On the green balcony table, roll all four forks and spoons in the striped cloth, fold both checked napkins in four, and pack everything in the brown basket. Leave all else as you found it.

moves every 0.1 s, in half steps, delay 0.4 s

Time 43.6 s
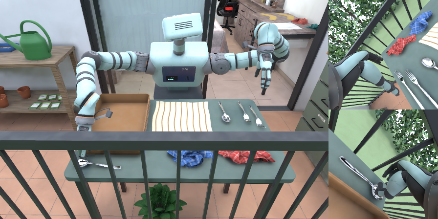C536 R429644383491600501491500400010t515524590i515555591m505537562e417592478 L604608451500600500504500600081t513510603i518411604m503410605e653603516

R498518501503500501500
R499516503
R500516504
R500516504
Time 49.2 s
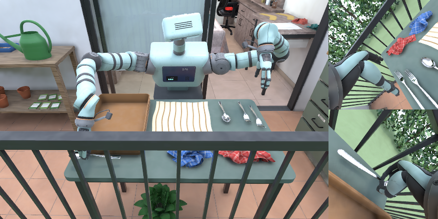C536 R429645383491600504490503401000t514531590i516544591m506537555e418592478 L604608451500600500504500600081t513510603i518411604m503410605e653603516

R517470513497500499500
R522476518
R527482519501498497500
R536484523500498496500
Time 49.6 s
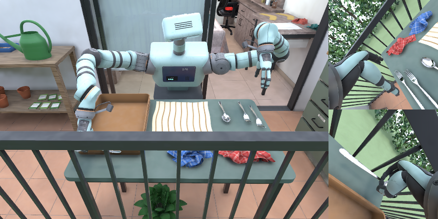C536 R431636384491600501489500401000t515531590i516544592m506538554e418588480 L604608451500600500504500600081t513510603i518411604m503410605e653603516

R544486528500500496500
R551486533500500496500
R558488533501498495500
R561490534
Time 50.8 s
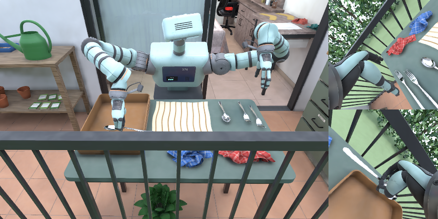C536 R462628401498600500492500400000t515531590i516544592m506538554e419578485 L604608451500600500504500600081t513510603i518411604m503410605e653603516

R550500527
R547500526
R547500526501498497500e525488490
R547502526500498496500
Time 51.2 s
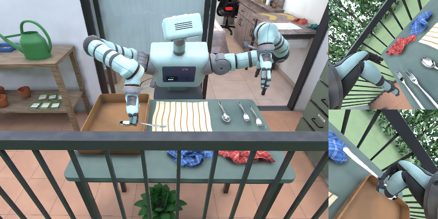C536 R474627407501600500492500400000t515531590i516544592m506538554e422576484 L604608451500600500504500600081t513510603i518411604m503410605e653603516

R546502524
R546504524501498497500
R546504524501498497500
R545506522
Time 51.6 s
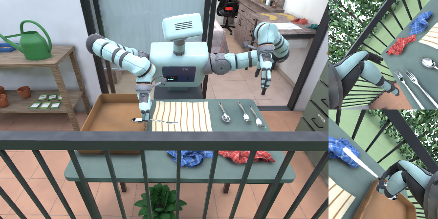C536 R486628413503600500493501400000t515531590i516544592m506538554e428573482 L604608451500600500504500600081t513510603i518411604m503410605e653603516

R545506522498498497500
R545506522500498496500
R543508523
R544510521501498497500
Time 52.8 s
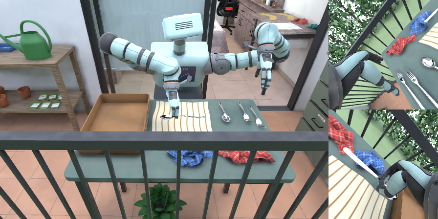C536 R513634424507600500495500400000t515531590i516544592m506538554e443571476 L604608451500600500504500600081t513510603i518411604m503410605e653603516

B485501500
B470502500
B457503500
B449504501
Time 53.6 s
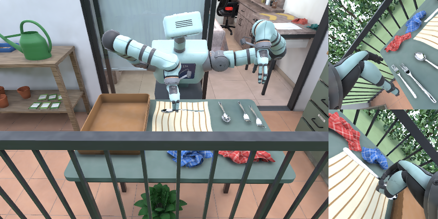C536 R515633443507600500495500400000t515531590i516544592m506538554e444570494 L606607469500600500504500600081t513510603i518411604m503410605e655603534

B482501500
hold
hold
hold
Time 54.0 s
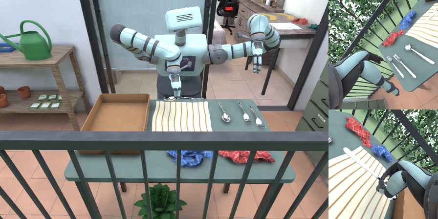C536 R517633461507600500495500400000t515531590i516544592m506538554e447571510 L609607488500600500504500600081t513510603i518411604m503410605e657602551

hold
hold
Rt500504498
hold
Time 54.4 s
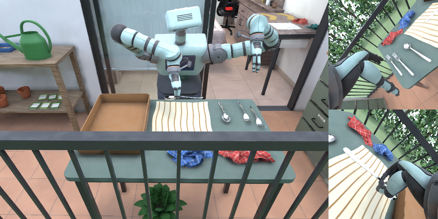C536 R517635462507600501495501400000t515531590i516544592m506538554e447571514 L609608489500600501504499600081t513510603i518411604m503410605e657602555

hold
hold
hold
R496518505499500503500
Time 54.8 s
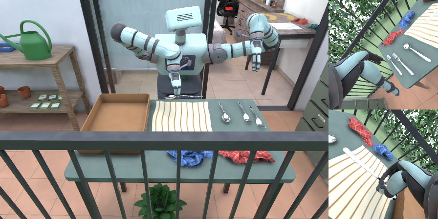C536 R517634463507600500495500400000t515531590i516544592m506538554e447571514 L609608490500600500504500600081t513510603i518411604m503410605e657603555

R494540506499500505500
R495544503500500507500
R495540503500500507500
R496538505500500507500
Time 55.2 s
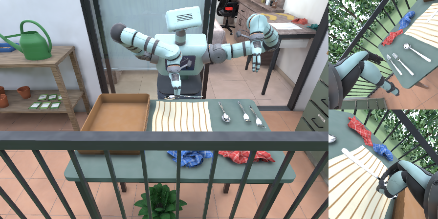C536 R517634463507600500495500400000t515531590i516544592m506538554e447571514 L609608490500600500504500600081t513510603i518411604m503410605e657603555

R496532505500498507500
R498526504501498506500
R498524504501500506500
R498520501
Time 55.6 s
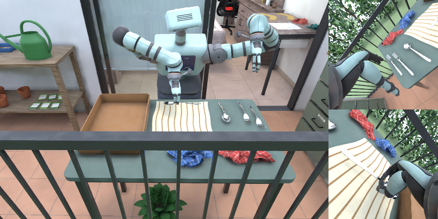C536 R516646464501600500495500400000t515531590i516544592m506538554e450574511 L609608490500600500504500600081t513510603i518411604m503410605e657603555

R499518503
R499514503
R498512501
R497508502
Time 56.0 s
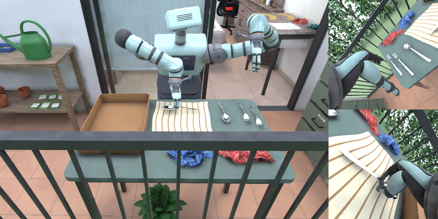C536 R516652464496600500496500400000t515531590i516544592m506538554e453576509 L609608490500600500504500600081t513510603i518411604m503410605e657603555

R498504504t500503498
R499502503t500501500i500499500
Rt500499500i500501500
Rt500498500i500502500
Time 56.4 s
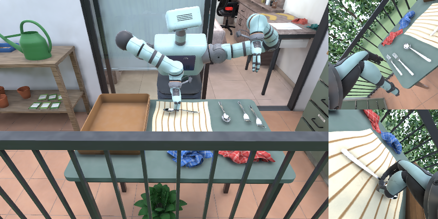C536 R516655464497600500496500400000t515531590i516544592m506538554e453578508 L609608490500600500504500600081t513510603i518411604m503410605e657603555

Rt500498500i500502500
Rt500497500i499503500
Rt500499500i499504500m500499504
Rt500501500m500500505
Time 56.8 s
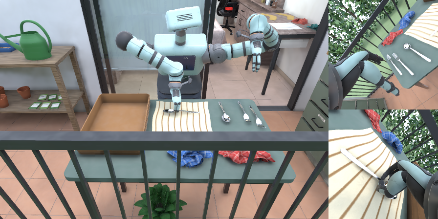C536 R516656464497600500496500400000t515530591i516545592m506538554e453578507 L609608490500600500504500600081t513510603i518411604m503410605e657603555

Rt500501500i500503500m500500505
Rt500497500i500505500
hold
Rm500499503
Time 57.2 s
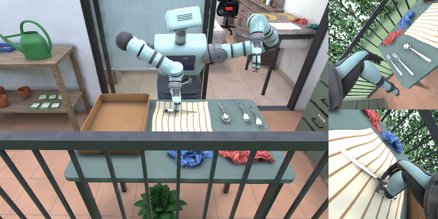C536 R516656464497600500496500400003t515528591i515549592m506537557e453578507 L609608490500600500504500600081t513510603i518411604m503410605e657603555

Ri499501500
hold
hold
hold
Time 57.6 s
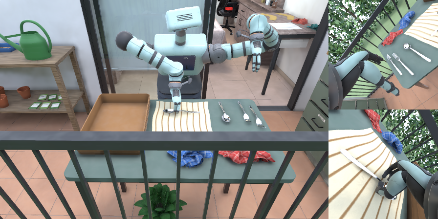C536 R516656464497600500496500400007t515526591i515553592m506537560e453578507 L609608490500600500504500600081t513510603i518411604m503410605e657603555

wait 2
Lm500501500
Li498500500m500513500
Li497500500m500540488
Li496500500m501547471
Li497500500m502536460
Lm502516469
Li499500500
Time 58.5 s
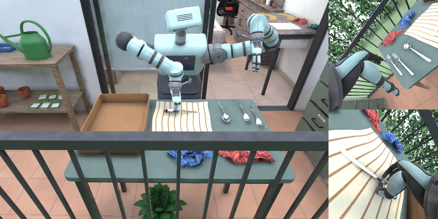C536 R516656464497600500496500400007t515525591i515554592m506536562e453578507 L609608490500600500504500600081t513510603i517411604m503418605e657603555

Lm500501494
hold
R497490502 L491500496500508500500i500501500m500500499
R497478502 L476504482500520500500t500491502i500509502m500500499
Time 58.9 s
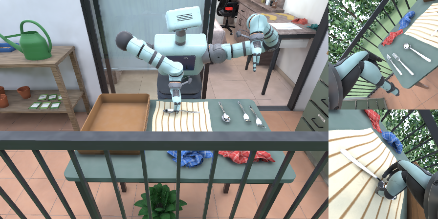C536 R516656464497600500496500400007t515525591i515554592m506536562e453578507 L609608490500600500504500600061t513510603i513411604m505462568e657603555

R498472501 L466508473500528500500t500498501i500501501m500501500
R498468501 L463510473500530500500t500495501i500504501m500500501
R498466501 L466512473498532501500t500495498i500506496m500500501
R498466501 L467512475498532501500i500506497
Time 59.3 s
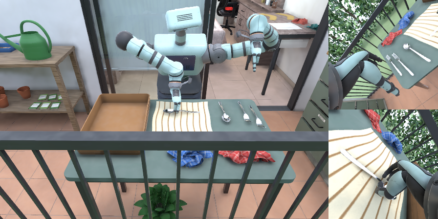C536 R516655464497600500496500400007t515525591i515554592m506536562e453577508 L607608488500600501509499600060t513510603i513412604m505463562e657601555

R494466501 L469512474498532501500t500493493i500505494
R487462501502500499500 L470514476498532501500i500503494
R475460501503500498500 L468514477498530501500t500492490i500509490
R462458501503500498500 L470516476497530499500t500495493i500504494
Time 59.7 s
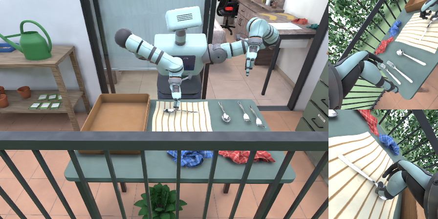C536 R515648464497600500496500400007t515525591i515554592m506536562e452574510 L600611482500600501532499595048t513503604i513421604m505463563e654593554

R451456503503500498500 L472516479498532501500t500492493i500507494
R444456502505500497500 L473516481498532501500i500503498
R440458500506500499500 L475518480500530500500t500492498i500509499
R437460502504502500500 L476518482500530500500i500503500m500500499
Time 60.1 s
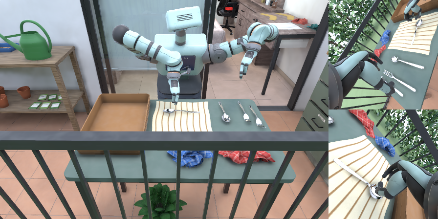C536 R512640463498600502496502400007t515525591i515554592m506536562e446571514 L593615476500600500553500585035t513494595i513429595m505463563e649585552

R437464502503502498500 L477518483498532501500t500495499i501507498m500500498
R441470502503500498500 L478518485498532501500t500498500i500503500m500500499
R446476503504500500500 L480520486500530500500t501494500i500505500e480504461
R452478505504500500500 L480520486500528500500t501493501i500504501m500500501e484512461
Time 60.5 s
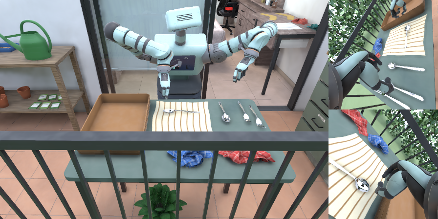C536 R499632463499600506496506400007t515525591i515554592m506536562e434570522 L588620471500600501572499570024t513486591i513436592m505463563e643580547

R455480505504500500500 L483522487498526501500t501497500i501505500e484512461
R454482508 L484522488498526501500t500499500e485516462
R455484510503500501500 L482522489500526500500t500499500e488526459
R455486510504500502500 L484526488500526500500t500498500i500501500e488534456
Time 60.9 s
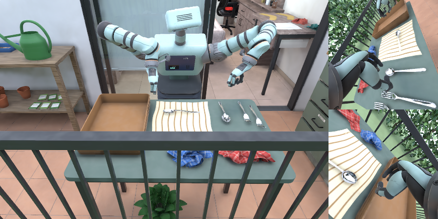C536 R487626464501600509496509400007t515525591i515554592m506536562e425571528 L583625467500600501586500551016t514481591i514441591m505463562e639580539

R455488510503500501500 L486528487498526501500t500497498i500505498e489534460
R456492512504500500500 L487528489500524500500t501491496i502510495m500500497e487538461
R467492510 L485528490500524500500t500500499i500501500m500500501e484538461
L486530492500526500500t500502501i499496502m500500501e483538462
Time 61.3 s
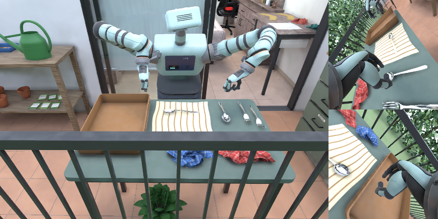C536 R477622465501599511496511401007t515525591i515554592m506536562e419572534 L579630463500600500595500532011t514478591i515445591m505463562e637585531

L489530493498526501500t500504502e482532464
R501498502 L492532493498526501500e479534468
L494522497500520500500e482530473
R499498503 L496508500e489516485
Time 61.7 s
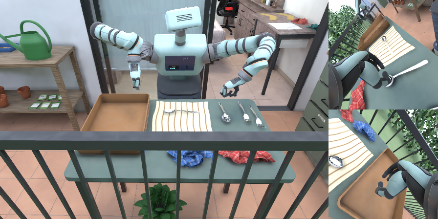C536 R469621467501599513496513401007t515525591i515554592m506536562e415574537 L576638460500600500599500512004t514473589i516450590m505464562e634593524

Le492506491
hold
hold
hold
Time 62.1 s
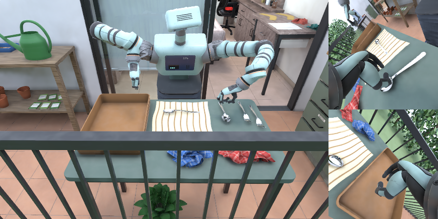C536 R469621467501599513496513401007t515525591i515554592m506536562e415574537 L574644459500600500600500496009t514476590i514445592m505463563e632599519

L503494501500496500500
L505488501501490497500
L511480503502484496500
Re504500495 L515474503503476498500e505478513
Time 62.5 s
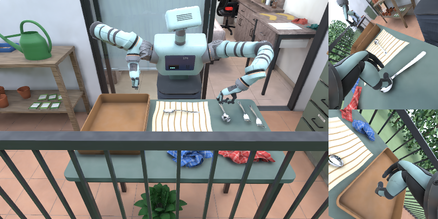C536 R469621467501599513496513401007t515525591i515554592m506536562e415574537 L574644459500600500600500496009t514476590i514445592m505463563e632599519

L520468502503468498500e507470519
L523462503504460500500e511468526
L528458505506454503500e513468531
L534456506508448507500e518474536
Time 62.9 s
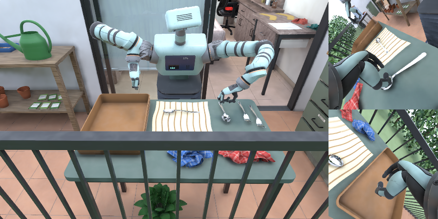C536 R469621467501599513496513401007t515525591i515554592m506536562e415574537 L576641459501600502600499506009t514476590i514445592m505463563e633595522

L538454506509442511500e522476543
L541454507508438518500e525478548
L546454508510436525500e528486553
L552458510510440529500e531496554
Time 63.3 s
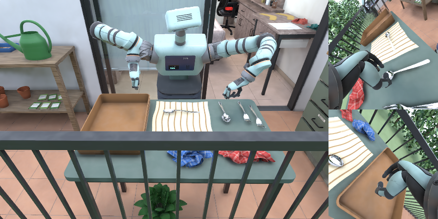C536 R469621467501599513496513401007t515525591i515554592m506536562e415574537 L582633459499600506593499537009t514476590i514445592m505463563e638588530

L562464511504452528500e534510552
L571472515500466521500e537524548
L578486520496482514500e536538542
L577502522494496506500
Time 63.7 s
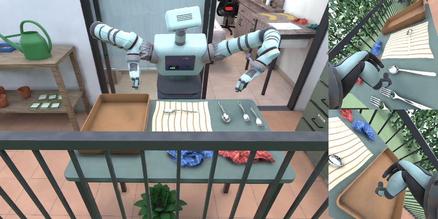C536 R469621467501599513496513401007t515525591i515554592m506536562e415574537 L591624460479597509564507576009t514476590i514445592m505463563e645586543

L568520521493508500500e531558517
L548532516494518497500e523562503
L522540510494526497500e514564480
L496546505493532495500e506562466
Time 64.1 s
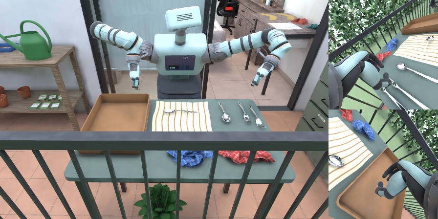C536 R469621467501599513496513401007t515525591i515554592m506536562e415574537 L607620463463593502545516588009t514476590i514445592m505463563e654595553

L472546500493536495500e499560454
L453542495493542492500e488556440
L437538488492544491500e480550429
L425528486491546489500e470540420
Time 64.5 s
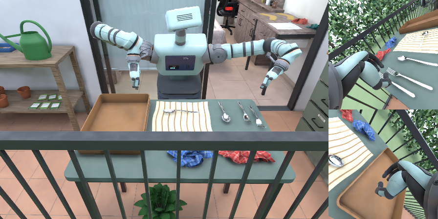C536 R469621467500599513496513401007t515525591i515554592m506536562e415574537 L616628465464593502557520579009t514476590i514445592m505463563e658610550

L420520489490546487500e465530423
L418510490489544485500e460512422
L422504492489542485500e456504428
L428500495488540486500e456500435
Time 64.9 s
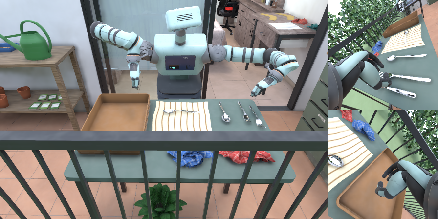C536 R469621467500599513496513401007t515525591i515554592m506536562e415574537 L605638462471595508581520556009t514476590i514445592m505463563e654621536

L436494497487536485500e459492445
L446494499489530485500e463486452
L456492500490524487500e466488462
L466492501492520491500e471492470
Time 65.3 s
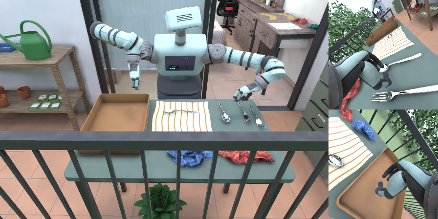C536 R469621467500599513496513401007t515525591i515554592m506536562e415574538 L588641460485599508596513524009t514476590i514445592m505463563e645622521

L478492501494514494500e478494478
L488496503497508495500
hold
hold
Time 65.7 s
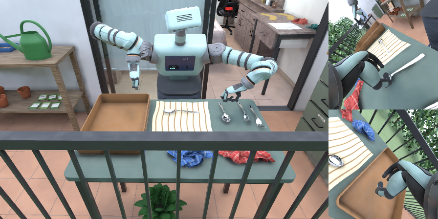C536 R469621467501599513496513401007t515525591i515554592m506536562e415574538 L577641459497600502600503501009t514476590i514445592m505463563e639618513

hold
hold
hold
L499494503
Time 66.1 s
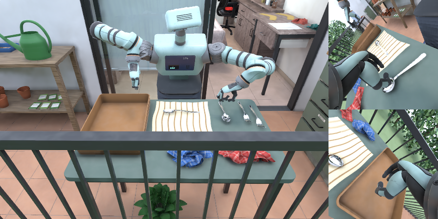C536 R469621467501599513496513401007t515525591i515554592m506536562e415574538 L574641459500600500600500495009t514476590i514445592m505463563e637618512

L500494504
hold
L499496503
hold
hold
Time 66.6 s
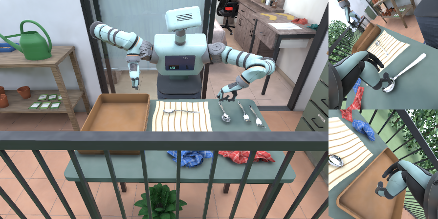C536 R469621467501599513496513401007t515525591i515554592m506536562e415574538 L574640459500600500600500496009t514476590i514445592m505463563e637618512

L499518503
L499538503
L501540502
L501536502498498501500
L499530503
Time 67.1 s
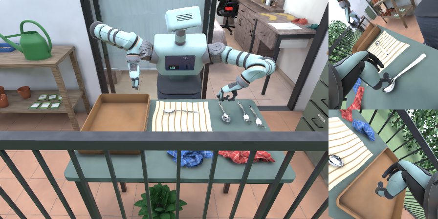C536 R469621467501599513496513401007t515525591i515554592m506536562e415574538 L574642459500600500600500496009t514476590i514445592m505463563e638619512

L499524503
L499518503
L501514502
L501512502
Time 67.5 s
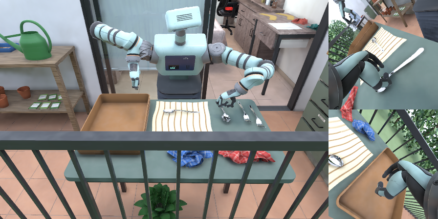C536 R469621467501599513496513401007t515525591i515554592m506536562e415574538 L574651459500600500600500496009t514476590i514445592m505463563e639623513

L499510503
L499506503
L499504503
hold
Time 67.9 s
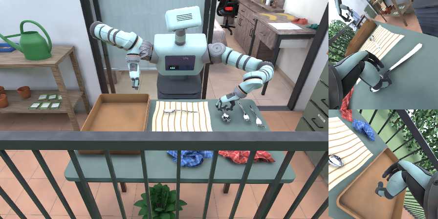C536 R469621467501599513496513401007t515525591i515554592m506536562e415574538 L575655459500600500600500496009t514476590i514445592m505463563e639625514

hold
hold
L503496501
Lt500497500i500503500
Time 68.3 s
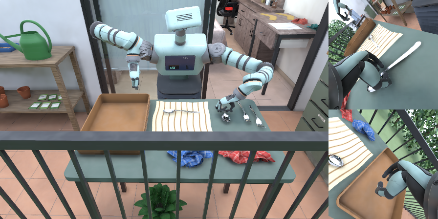C536 R469621467501599513496513401007t515525591i515554592m506536562e415574538 L574657459500600500600500496009t514476590i514445592m505463563e639626514

Lt500495500i500505500
L501498502
Li501505500
Li501505500
Lt500499500i501505500
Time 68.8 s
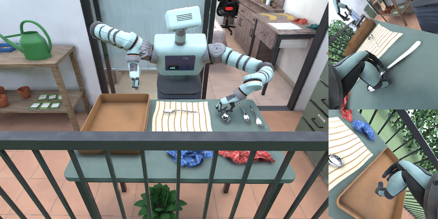C536 R469621467501599513496513401007t515525591i515554592m506536562e415574538 L575657459500600500600500496006t514474590i515447592m505463563e639626514

Lt500498500i500505500
Lt500497500i500505499
Lt500496500
Lt500500499i500501499
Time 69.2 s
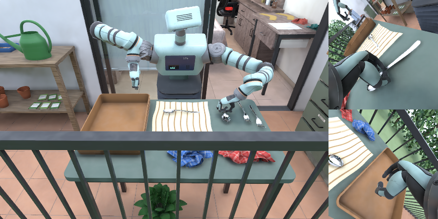C536 R469621467501599513496513401007t515525591i515554592m506536562e415574538 L575657459500600500600500496000t515471590i516453592m505463563e639626514

Lt501497498i501503498m500500498
Lm500500497
Lt501496498i501504498
Lm500500497
Li500503499m500500497
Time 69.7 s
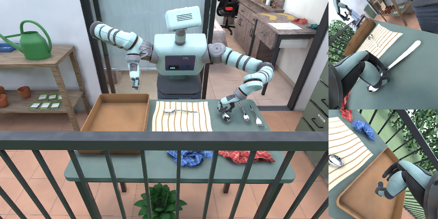C536 R469621467501599513496513401007t515525591i515554592m506536562e415574538 L575657459500600500600500496000t514470591i516456592m505463562e639626514

hold
Lm500500497
L499496503
L499490503
L501482502m500499498
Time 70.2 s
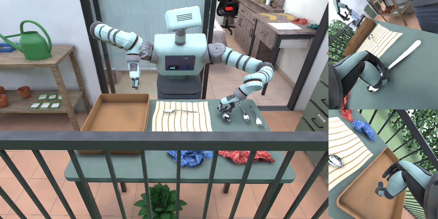C536 R469621467501599513496513401007t515525591i515554592m506536562e415574538 L575657459500600500600500496000t515470590i516457591m505463558e639626514

L501480502
L499480503
L499480503
L499480503
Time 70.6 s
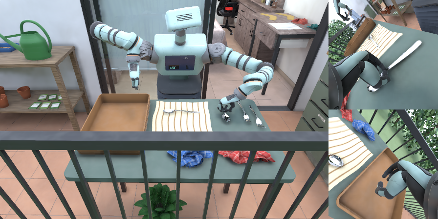C536 R469621467501599513496513401007t515525591i515554592m506536562e415574538 L575656459500600500600500496000t515470590i516457592m505463555e639625514

L499480503
L501480502
L501486502
hold
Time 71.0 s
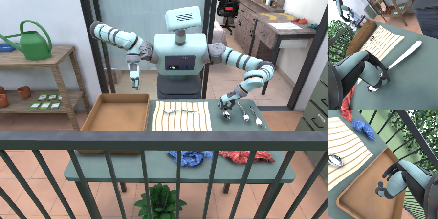C536 R469621467501599513496513401007t515525591i515554592m506536562e415574538 L575652459500600500600500496000t515470590i516457592m505462554e639624514

hold
L495486503500492500500
L489476504500482500500
L487474505500480500500
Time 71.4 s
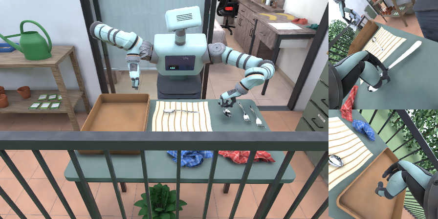C536 R469621467501599513496513401007t515525591i515554592m506536562e415574538 L575649459500600500600500496000t515470590i516457592m505462554e639622513

L487476505500480500500
L487476505500480500500
L484478505500480500500
L482484506500480500500
